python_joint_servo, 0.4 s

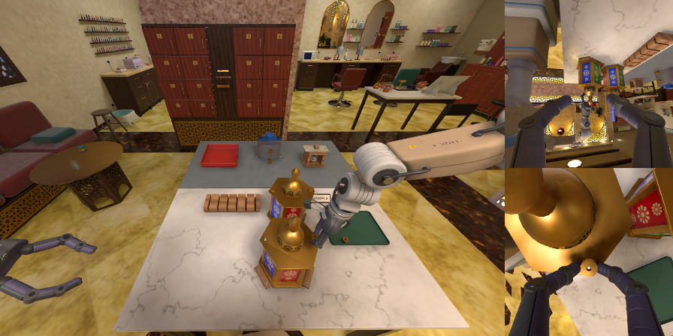R joints 108 43 -127 120 -53 -2 -162, 348 -256 196, 8 14 -99, 81 -59 -2, 20, tips 0 -18 146, 0 18 146. L joints 69 90 -74 109 -54 46 -51, 304 328 320, 9 -82 -57, 99 11 0, 49, tips 0 33 146, 0 -32 147. Torso joints 625. Base. Camera 100 -12 706, 77 -12 -63, -15 -99 0
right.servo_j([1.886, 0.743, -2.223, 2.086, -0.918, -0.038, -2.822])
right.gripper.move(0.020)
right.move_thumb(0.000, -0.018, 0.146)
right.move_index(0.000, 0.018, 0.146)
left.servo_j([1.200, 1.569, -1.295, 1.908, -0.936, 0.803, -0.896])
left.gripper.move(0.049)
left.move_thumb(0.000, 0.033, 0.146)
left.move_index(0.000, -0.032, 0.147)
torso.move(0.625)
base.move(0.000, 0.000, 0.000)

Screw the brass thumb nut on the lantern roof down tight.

right.servo_j([1.857, 0.663, -2.163, 2.036, -1.026, 0.000, -2.269])
right.gripper.move(0.003)
right.move_thumb(0.000, 0.006, 0.134)
right.move_index(0.000, -0.017, 0.126)
left.gripper.move(0.050)
left.move_index(0.000, -0.033, 0.146)
